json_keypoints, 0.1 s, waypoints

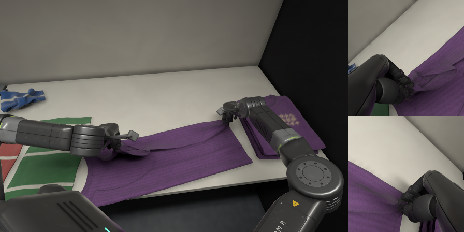R 697 -301 867, 0 0 -100, 96 29 0, 0, tips 15 40 124, 22 51 126, 2 48 125, -12 47 122, -28 49 109. L 440 106 962, 1 0 -100, -96 -26 -1, 0, tips 14 -41 125, 22 -52 126, 3 -51 125, -13 -47 122, -27 -49 109. Base. Camera 112 -145 1525, 66 10 -75, 14 -99 0
{"right": {"points": [696.4, -301.6, 987.3, 687.2, -304.0, 867.3, 706.4, -298.2, 867.4], "thumb": [15.1, 39.6, 124.3], "index": [22.0, 50.7, 125.8], "middle": [2.1, 47.5, 125.3], "ring": [-12.1, 47.0, 121.6], "little": [-28.0, 48.9, 109.4]}, "left": {"points": [438.4, 106.2, 1082.4, 430.2, 103.4, 962.3, 449.5, 108.7, 962.5], "thumb": [14.3, -41.2, 124.7], "index": [21.7, -51.6, 126.1], "middle": [2.8, -50.6, 125.4], "ring": [-12.9, -47.1, 121.8], "little": [-27.1, -49.1, 109.5]}, "base": [0.0, 0.0, 0.000]}

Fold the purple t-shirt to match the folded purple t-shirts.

{"right": {"points": [707.6, -298.7, 995.5, 698.1, -301.3, 875.4, 717.2, -295.5, 875.5], "thumb": [19.7, 74.6, 105.7], "index": [18.2, 28.3, 114.9], "middle": [5.0, 38.2, 120.1], "ring": [-12.1, 47.4, 121.7], "little": [-27.9, 48.8, 109.4]}, "left": {"points": [470.0, 118.2, 1109.0, 463.5, 116.9, 988.7, 482.8, 122.2, 989.3], "thumb": [19.7, -78.0, 104.8], "index": [18.6, -28.7, 115.0], "middle": [4.7, -40.4, 120.0]}}
